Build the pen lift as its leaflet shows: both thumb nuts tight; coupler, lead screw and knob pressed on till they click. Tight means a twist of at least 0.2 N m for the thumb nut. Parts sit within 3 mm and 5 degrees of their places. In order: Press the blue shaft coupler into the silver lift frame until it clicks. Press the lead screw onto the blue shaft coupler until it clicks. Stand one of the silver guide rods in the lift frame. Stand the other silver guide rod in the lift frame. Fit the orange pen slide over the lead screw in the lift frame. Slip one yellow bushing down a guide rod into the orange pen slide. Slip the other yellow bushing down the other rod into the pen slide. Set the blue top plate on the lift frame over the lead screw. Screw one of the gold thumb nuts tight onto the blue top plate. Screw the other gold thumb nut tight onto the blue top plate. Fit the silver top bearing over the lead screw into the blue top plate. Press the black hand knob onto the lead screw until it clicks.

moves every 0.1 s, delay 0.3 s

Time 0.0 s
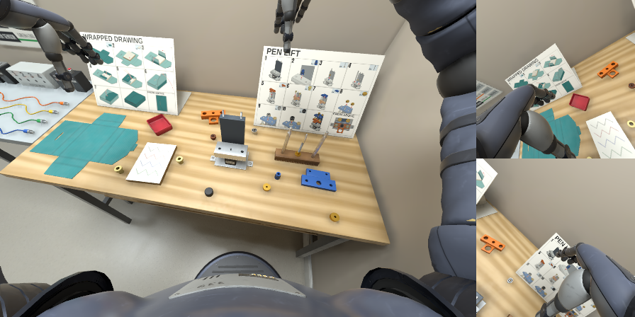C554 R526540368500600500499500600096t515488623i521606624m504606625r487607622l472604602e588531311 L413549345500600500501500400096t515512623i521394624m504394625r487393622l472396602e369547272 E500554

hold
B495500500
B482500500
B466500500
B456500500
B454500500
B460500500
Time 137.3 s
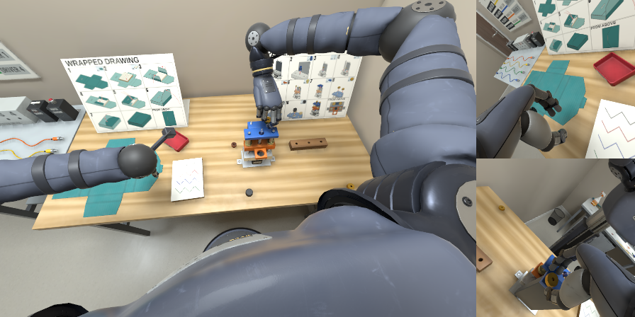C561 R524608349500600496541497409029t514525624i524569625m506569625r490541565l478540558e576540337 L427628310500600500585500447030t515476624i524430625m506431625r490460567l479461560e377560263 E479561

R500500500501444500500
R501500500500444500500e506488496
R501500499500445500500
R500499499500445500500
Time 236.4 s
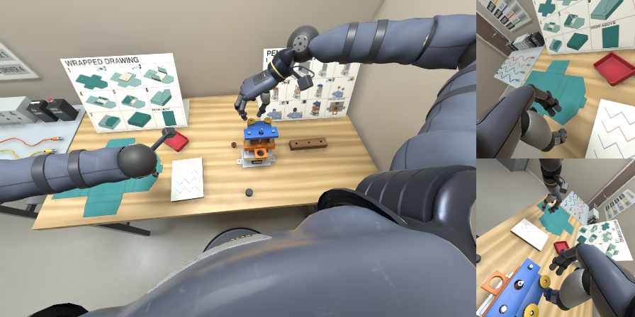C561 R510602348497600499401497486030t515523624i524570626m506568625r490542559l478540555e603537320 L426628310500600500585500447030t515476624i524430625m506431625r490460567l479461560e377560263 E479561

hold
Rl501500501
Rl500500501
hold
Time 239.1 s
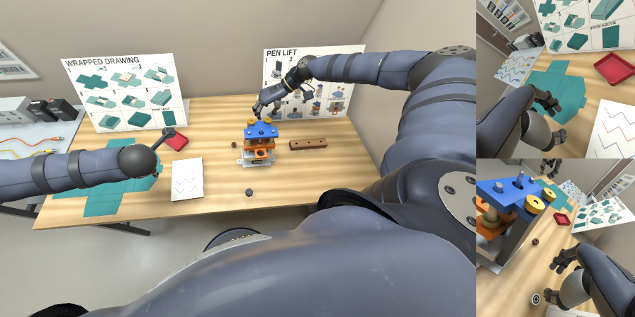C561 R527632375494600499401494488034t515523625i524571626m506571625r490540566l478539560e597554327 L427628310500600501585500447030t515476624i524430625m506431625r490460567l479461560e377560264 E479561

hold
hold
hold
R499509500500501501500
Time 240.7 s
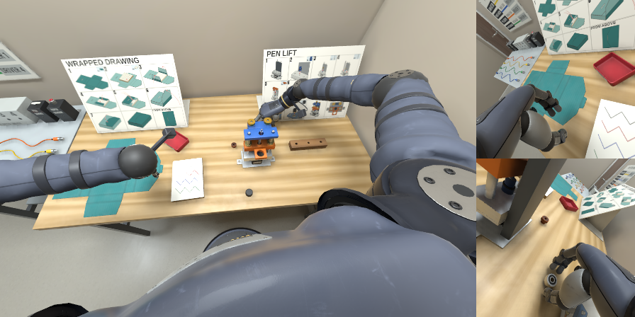C561 R531656380493600499401493490032t515524625i524570626m506571625r490540566l478539560e589566329 L427629310500600500585500447030t515476624i524430625m506431625r490460567l479461560e377560264 E479561

Rt499504500i500493500m500495500
Rt500499500i499499499m500495500
Rt501504499i499496499m500499500
Rt501511497i499495498m500498498r500500499l501501499
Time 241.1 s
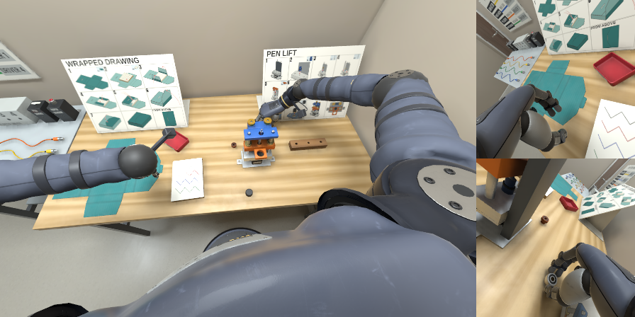C561 R530656380493600499401493490019t515529625i524562626m506564625r490540566l478539560e589566329 L426629310500600500585500447030t515476624i524430625m506431625r490460567l479461560e377560264 E479561

Rt502516496i499492498m500496498r500500497l501501497
R500497499t501513497i499493498m500496498
R499483498r500500497l501500497
R498467496t501511497r500500497
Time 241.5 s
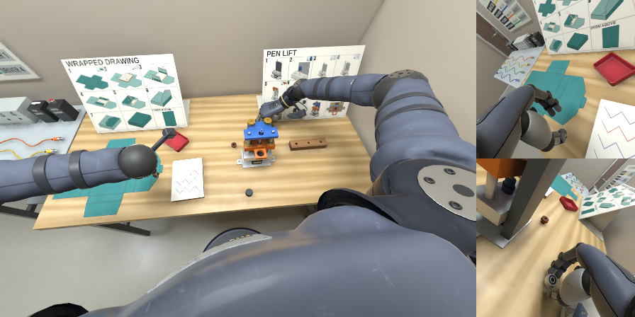C561 R530656380493600499401493490017t515529625i524561626m506562625r490540566l478539559e589566329 L427629310500600500585500447030t515476624i524430625m506431625r490460567l479461560e377560264 E479561

R498452491t502511497l500500498
R497443487r500500497l500500498
R496439486t502512497i498492498m500495498l500500498
R496439486t502513496i498492497r500501497l500501498
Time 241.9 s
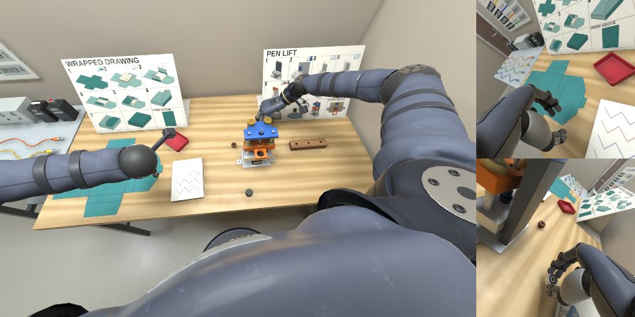C561 R530650380493600500401493490016t514531625i524561626m506562625r490540562l479540556e593562328 L427629310500600500585500447030t515476624i524430625m506431625r490460567l479461560e377560263 E479561

R495439483499501500500t502515496i498491497m500494498l500501498e517474485
R493443477t502515495r500501498e516476484
R489456464r500501498l500501499e517485482
R486470452m500494497l500501499
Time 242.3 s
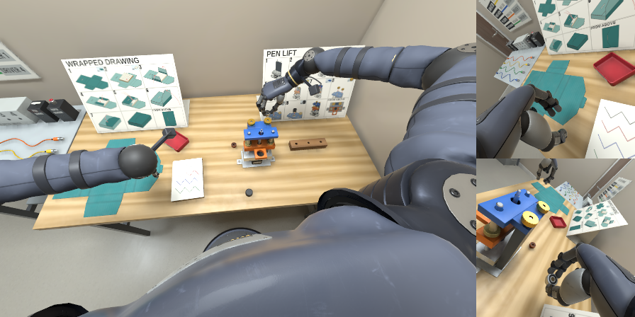C561 R528622374493600500401493490016t515531625i524561626m506562625r490540559l478540553e603549322 L426629310500600500585500447030t515476624i524430625m506431625r490460567l479461560e377560264 E479561

R484480445
R483488444r500502499
R487497456
R492503472
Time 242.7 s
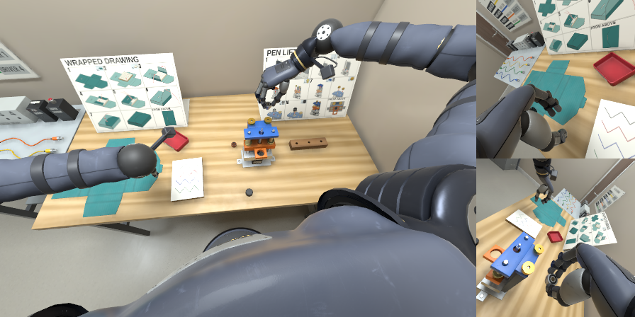C561 R524601358493600500401493491015t515531624i524561626m506562625r490542556l478541551e611541314 L427628310500600500585500447030t515476624i524430625m506431625r490460567l479461560e377560264 E479561

R495504487t502513496i499492497m500495498
Rt502511497i499493498m500496499
hold
hold
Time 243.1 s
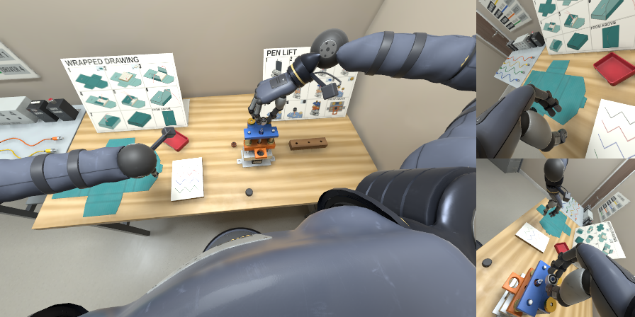C560 R518599339493600500401493491015t515531624i524561626m506561625r490543556l478542551e615542309 L426628310500600500585500447030t515476624i524430625m506431625r490460567l479461560e377560264 E479561

R501500499499500500500
R502501499498501500500
R502502500
R501502500
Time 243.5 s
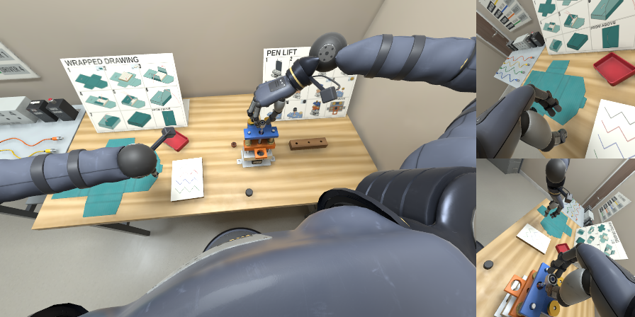C561 R518599338493600499401493491016t515531624i525561626m506562625r490543556l478542551e615542309 L426628310500600500585500447030t515476624i524430625m506431625r490460567l479461560e377560264 E479561

R500503500
R500506500
R500508500
R500509500
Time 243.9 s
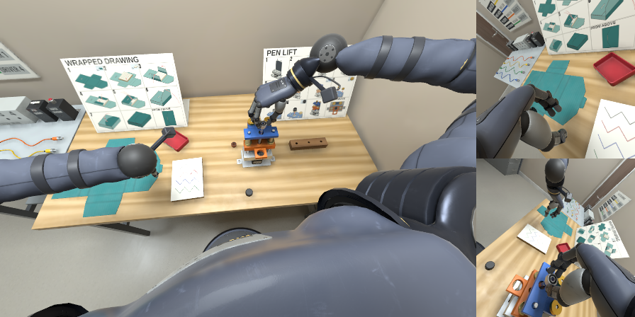C561 R518600338493600497401493492016t515531624i525561626m506562625r490543556l478542551e615542309 L427628310500600500585500447030t515476624i524430625m506431625r490460567l479461560e377560264 E479561

R500509500
R500509500
R500510500
R500511500
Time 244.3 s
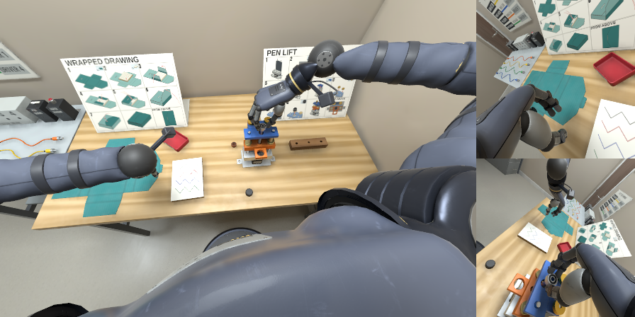C561 R519603338493600498401493492016t515531624i525561626m506562625r490543556l478542551e615543309 L427628310500600500585500447030t515476624i524430625m506431625r490460567l479461560e377560264 E479561

R500507500
hold
hold
R500500499
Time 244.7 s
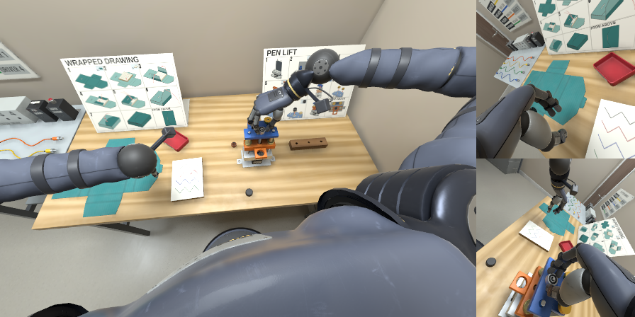C561 R518608338493600497401493492016t515531624i525561626m506562625r490543556l478542551e615544310 L427628310500600500585500447030t515476624i524430625m506431625r490460567l479461560e377560264 E479561

Rt502508498i498495498m500496498
R500500500t501503499i499498499m500499499
R500500500500499499500t500499500i500501500m500501500
Rt500498500i501502500m500503500
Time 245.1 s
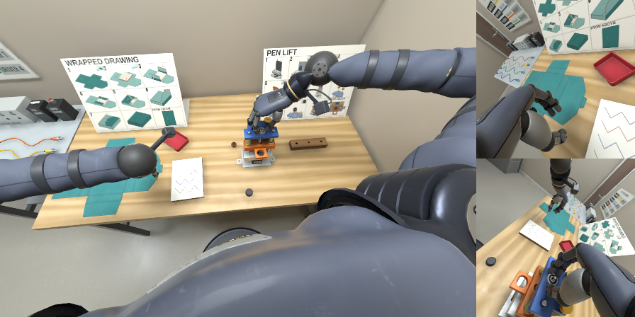C561 R518609338493600498401493492016t515531624i525561626m506562625r490543556l478542551e615544310 L427628310500600500585500447030t515476624i524430625m506431625r490460567l479461560e377560264 E479561

R500500500500500500500t500497500i500503500m500504500
Rt500496500i500504500m500504500
R500498499i499507500m500504500r500498504l501498502
R499490496i499505500l501498505
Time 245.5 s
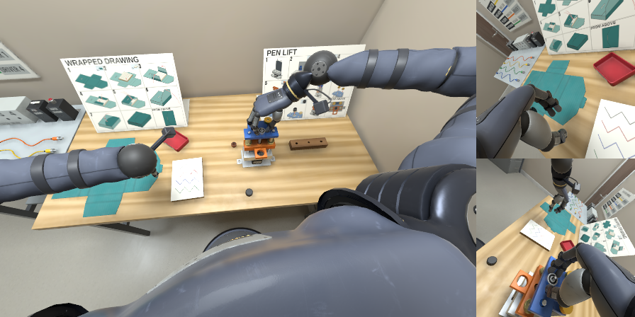C561 R518609338494600498401494491019t515529624i525563626m506563625r490543556l478542551e614544310 L427628310500600500585500447030t515476624i524430625m506431625r490460567l479461560e377560264 E479561

R497486490500499500500m500502500r500498507l500499504
R494504477501497500500r500499504l500499503
R492526465501495500500r500500504l500500502e497501503
R491537459500494500500r500500502e497506506
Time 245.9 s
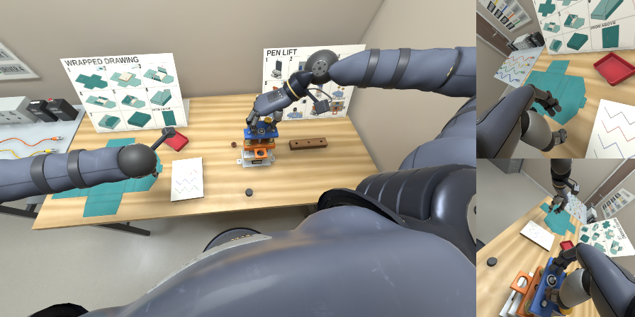C561 R518607337493600497401493491028t515525624i524569626m507568625r490542559l479540553e615543310 L426628310500600500585500447030t515476624i524430625m506431625r490460567l479461560e377560263 E479561

R490538459500494501500r500500502l500500502e493513509
R490540461500494501500i500499499r500500502e491517511 Le500500500
R491541464501495500500l500500502e489521512
R492544467501495500500r500499501e486527513
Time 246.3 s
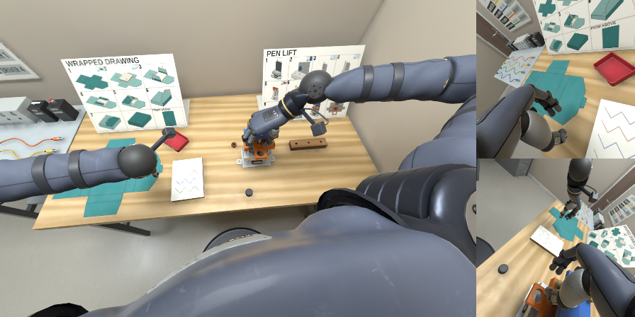C560 R515616324494600498401494484030t515525624i524570626m507569625r490541564l478539557e614545311 L426628310500600500585500447030t515476624i524430625m506431625r490460567l479461560e377560264 E479561

R493545472500495501500l501500501e488531510
R496539481500497501500e491530504
R498530489e493524501
R499517495501499500500e497512501
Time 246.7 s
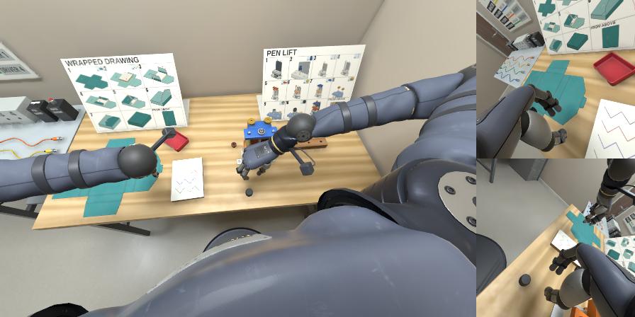C561 R511634307494600498403494476029t515525624i524568625m507569625r490541566l478539559e609555316 L427628310500600500585500447030t515476624i524430625m506431625r490460567l479461560e377560264 E479561

hold
R500500500500500500500
hold
R501501501t500495500i500505500m500504500
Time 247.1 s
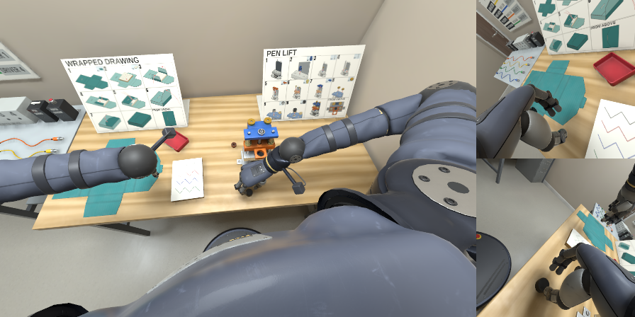C561 R510648301493600498404493473029t515525624i524568625m507569625r490540566l479539559e605565318 L426628310500600500585500447030t515476624i524430625m506431625r490460567l479461560e377560264 E479561

R501509501
R500518501e497514498
R499520500
R500517500
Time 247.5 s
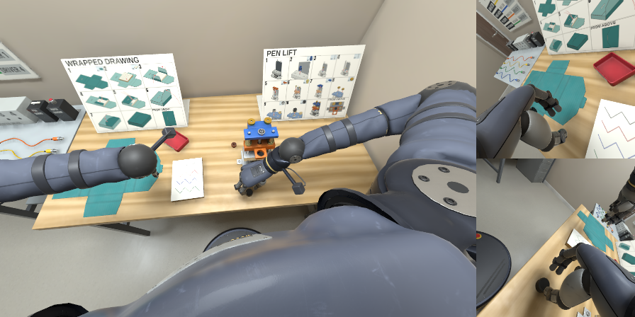C561 R510648301493600498404493473031t515524624i524570625m507570625r490540566l479539559e605565318 L427628310500600500585500447030t515476624i524430625m506431625r490460567l479461560e377560264 E479561

R500510500
hold
R500500500
hold
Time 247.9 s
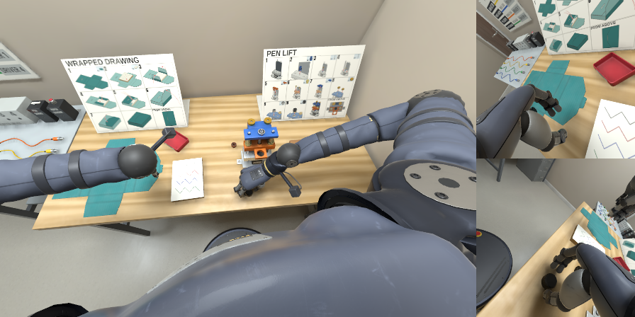C561 R510656302493600498404493473038t515520624i524573625m507573625r490540566l479539559e604570318 L426628310500600500585500447030t515476624i524430625m506431625r490460567l479461560e377560264 E479561

Rt500505500i500497500m500496500
Rt500506500i500496500m500495500
Rt500506500m500495500
Rt500505500i500496500m500495500
Rt500504500m500495500
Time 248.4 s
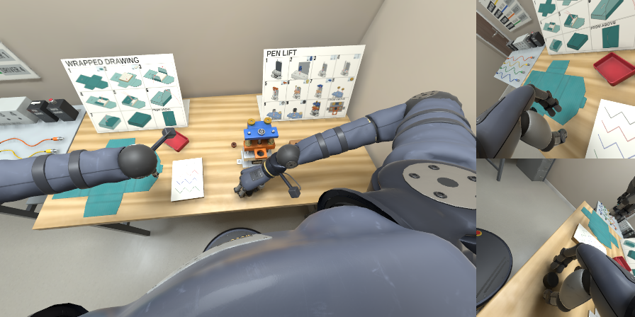C561 R510657302493600498404493473037t515521624i524573625m507572625r490540566l479539559e604571318 L426628310500600500585500447030t515476624i524430625m506431625r490460567l479461560e377560264 E479561

Rt500504500i500496500m500495500
Rt500499500i500496501m499500500
Rm500501500
Rt501506499i500499500m500496499
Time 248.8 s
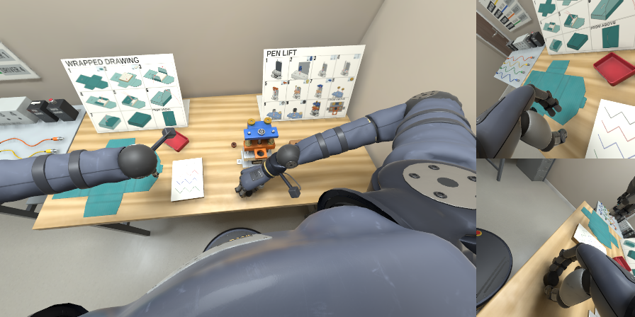C561 R510657302493600498404493473025t515527624i524568625m507567625r490540566l479539559e604571318 L427628310500600500585500447030t515476624i524430625m506431625r490460567l479461560e377560264 E479561

Rt502518495i499495498m500491497r500501498l500500498
R500498500t502519495r500500497
R501487503t502519494i499492497m499491496l501500497
R501474507500501500500t501519494i499491497m499490496r500500497
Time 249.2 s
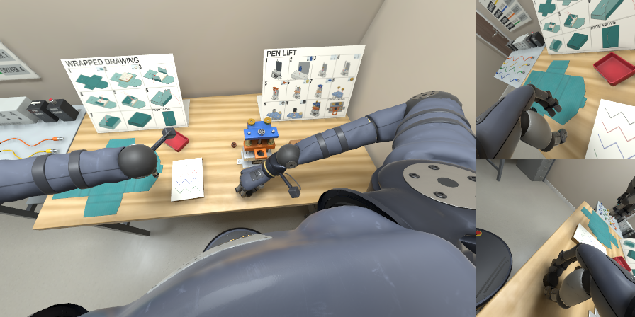C561 R510657302493600498404493473024t515526625i524565626m506566626r490540566l479539559e604571318 L427628310500600500585500447030t515476624i524430625m506431625r490460567l479461560e377560264 E479561

R503463515500503500500r500500497l501500498
R505456521500504500500t501519494m500490496r500500497l500500498
R506452524500504500500t502521493m500489496r500500497l500500498e514474490
R506451525500503500500t502523492i498490497m500488495l500500498
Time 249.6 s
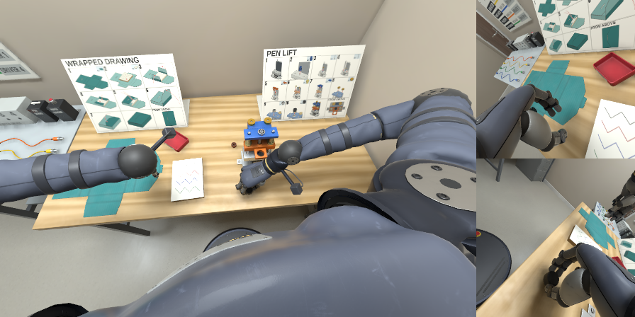C561 R510651303493600498404493473020t515530624i524565625m506564625r491540563l479539556e606567317 L427628310500600500585500447030t515476624i524430625m506431625r490460567l479461560e377560264 E479561

R506451524499503500500t502526490i498488496m500487494r499501497l500501498
R505451524499504500500t502527490m500486494l500501498
R505451524500504500500
R506453525500504499500r500501499l500501499
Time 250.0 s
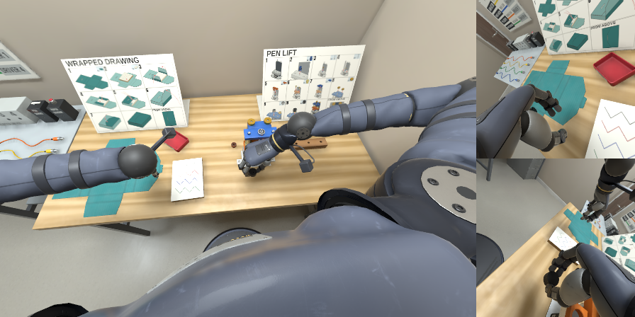C561 R512630314493600499403493479020t515530624i524565625m506564625r491540559l479539554e612557312 L426628310500600500585500447030t515476624i524430625m506431625r490460567l479461560e377560264 E479561

R507458530500504499500
R508466534500505500500
R507486530500504500500r500501499l500501499
R505503522500503500500
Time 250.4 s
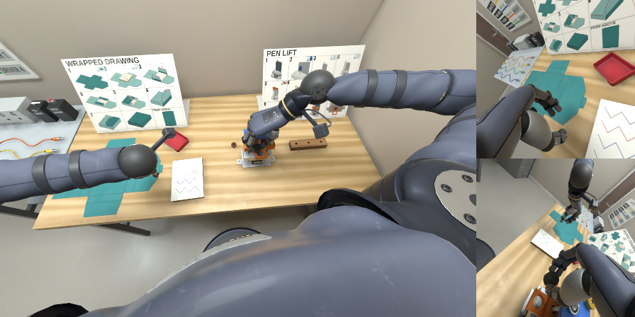C561 R515608324493600499401493485020t515530624i524565625m507564625r490541557l479541552e616551308 L426628310500600500585500447030t515476624i524430625m506431625r490460567l479461560e377560264 E479561

R503506511
R501502503
hold
hold
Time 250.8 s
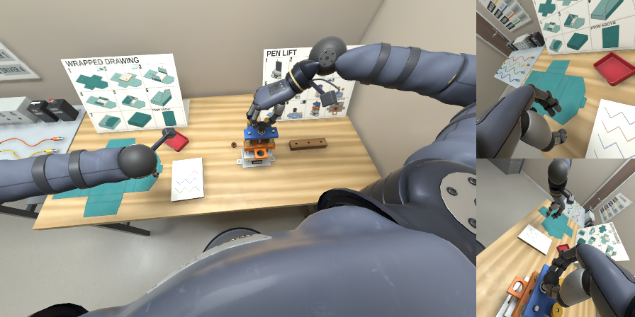C561 R518601337493600499401493491020t515530624i524565625m507564625r490542556l478542551e616550308 L427628310500600500585500447030t515476624i524430625m506431625r490460567l479461560e377560264 E479561

R500501499501500498500
R501502499502500497500
R500501499502500498500
R500501499
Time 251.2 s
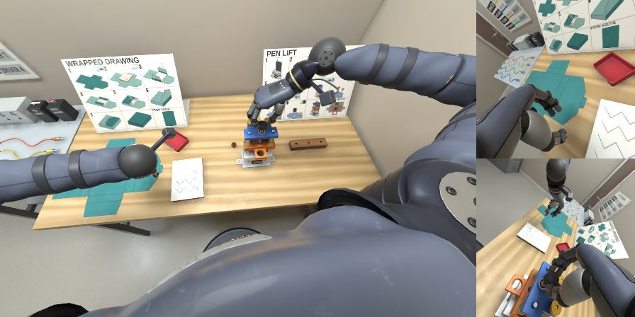C561 R518601338493600499401493491020t515530624i524565625m507564625r490542556l478542551e616550308 L427628310500600500585500447030t515476624i524430625m506431625r490460567l479461560e377560264 E479561

R500503500
R500507500
R500509500
R500510500
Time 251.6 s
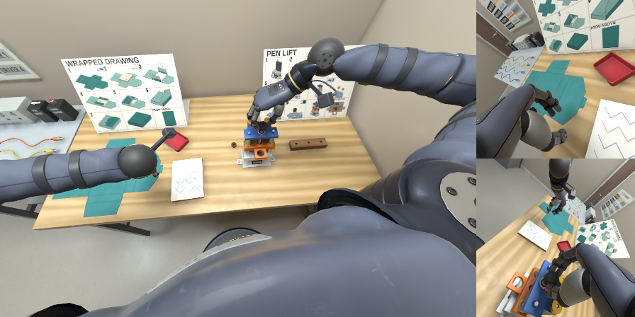C561 R518602338496600502400496491020t515530624i524565625m507564625r490542556l478542551e616550309 L427628310500600500585500447030t515476624i524430625m506431625r490460567l479461560e377560264 E479561

R500507500
hold
hold
R500503500
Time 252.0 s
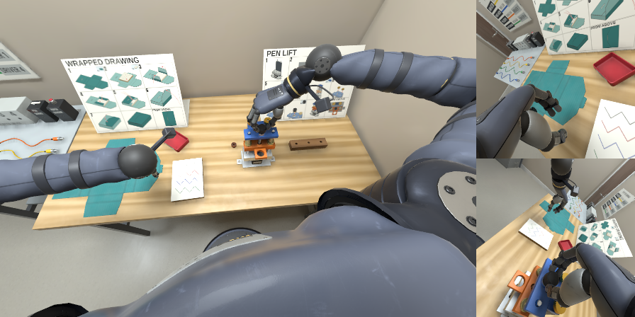C561 R518606338496600502400496491020t515530624i524565625m507564625r490542556l478542551e616551309 L427628310500600500585500447030t515476624i524430625m506431625r490460567l479461560e377560264 E479561

R500506500
R500508500
R501510500
R501511500
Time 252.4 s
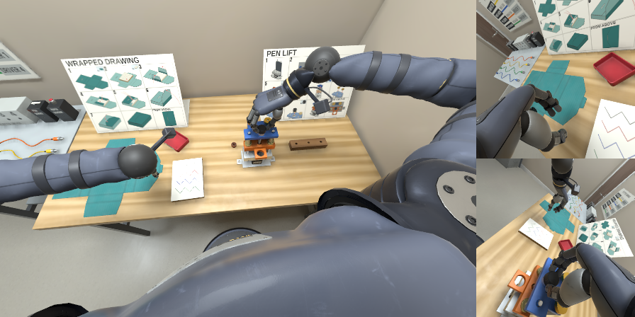C560 R518606338495600502400496491020t515530624i524565625m507564625r490542556l478542551e616551309 L427628310500600500585500447030t515476624i524430625m506431625r490460567l479461560e377560264 E479561

R501511500
hold
hold
R501503500t504527490r499501500
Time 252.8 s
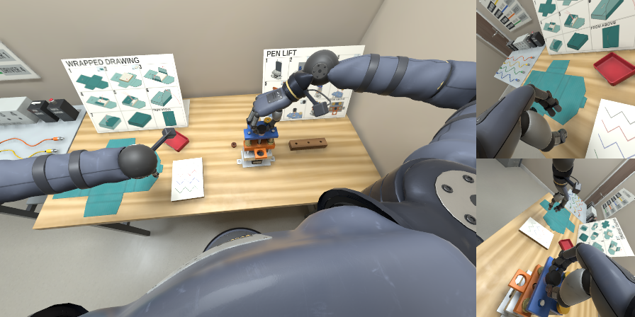C560 R518608338495600502400496491019t514530624i524564624m506564624r490542556l478542551e615551309 L427628310500600501585500447030t515476624i524430625m506431625r490460567l479461560e377560264 E479561

R500500500
R500498500
R500497499
hold
